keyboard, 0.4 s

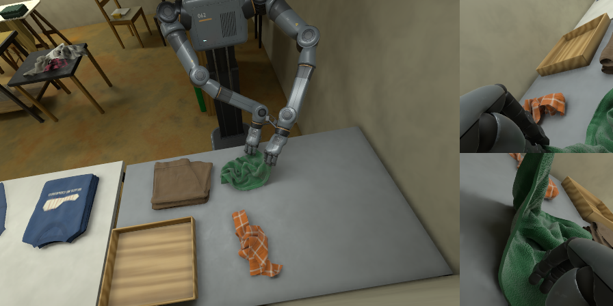R 40 972 671, -3 100 -3, -43 -3 -90, 38, tips 17 19 123, 26 74 124, 6 74 124, -15 74 121. L 93 835 508, -12 96 -24, 48 27 83, 0, tips 15 -37 124, 24 -51 125, 6 -51 125, -13 -47 121. Base. Camera 999, -9 82 56, 99 10 0

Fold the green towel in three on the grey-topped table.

R> f2
